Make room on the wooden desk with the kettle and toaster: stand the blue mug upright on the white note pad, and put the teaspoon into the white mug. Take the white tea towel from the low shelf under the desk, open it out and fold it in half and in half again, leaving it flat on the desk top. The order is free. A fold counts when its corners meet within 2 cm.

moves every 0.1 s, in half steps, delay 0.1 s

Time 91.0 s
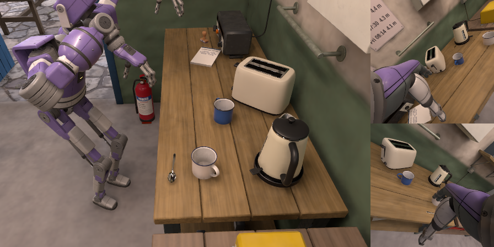C542 R453638468500600500595500468096t515488623i521606624m504606625r487607622e388618419 L477613570500600500405500532096t515512623i521394624m504394625r487393622e415586640

hold
R500506500e508516501 L500506500
R502522500e516540501 L502522500e500516498
R502542500500500502500e522564500 L504540498500500502500e500530498
R502552500e520572500 L502550498e500540498
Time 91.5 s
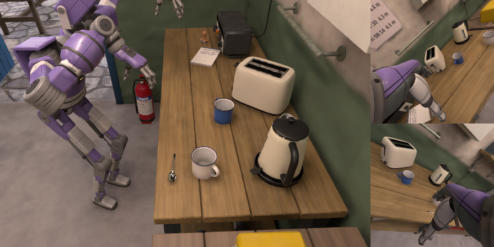C542 R453642468500600500595500468096t515488623i521606624m504606625r487607622e389622419 L477617570500600500405500532096t515512623i521394624m504394625r487393622e415587640

R500554500e518572499 L500554500e500546502
R498544500e514560499 L498544502e500544502
R498538500e514554501 L498540500e500542500
R500538500e514556501 L498538500e500542500
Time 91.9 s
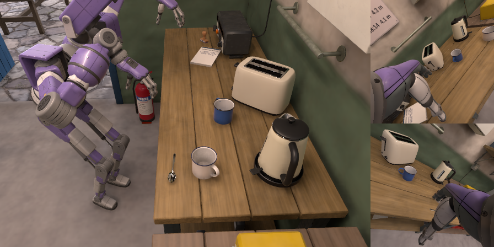C542 R453652468499600500595501468096t515488623i521606624m504606625r487607622e393636419 L477627570499600500405499532096t515512623i521394624m504394625r487393622e415596641

R500530500e516550503 L498530500e498538500
R500514500500500498500e514532503 L498514502500500498500e496522498
hold
hold
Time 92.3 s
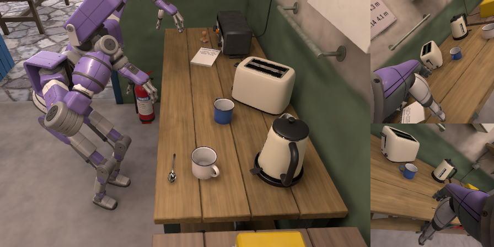C542 R453657468500600500595500468096t515488623i521606624m504606625r487607622e396646419 L477632571500600500405500532096t515512623i521394624m504394625r487393622e415603640

hold
R500502500
hold
Ri499500500m500496500
Ri497500500m500476497r500484501
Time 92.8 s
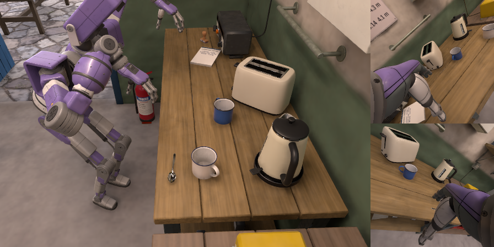C542 R453657468500600500595500468096t515488623i521606624m504606625r487607622e396646419 L477632571500600500405500532096t515512623i521394624m504394625r487393622e415603640

Ri496500500m501449480r500456492
Ri495500500m502444456r502437465
Rm502464456r503451448
Rm501486472r503477456
